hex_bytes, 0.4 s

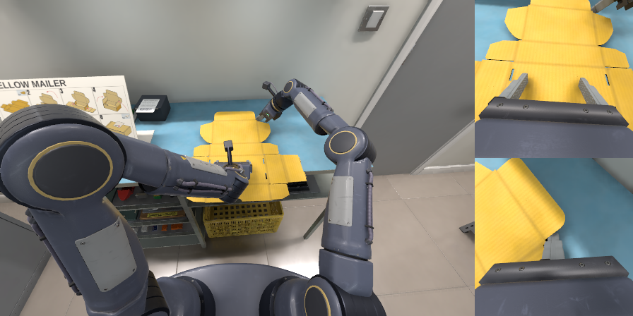R 90 516 686, -53 79 31, 49 -1 87, 0. L -18 516 426, -1 60 80, 100 0 1, 100. Base. Head 0 49. Camera 534, 0 75 66, 100 0 0

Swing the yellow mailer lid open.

9D571B5868627FD786FFF800800800800800800187800800800800800
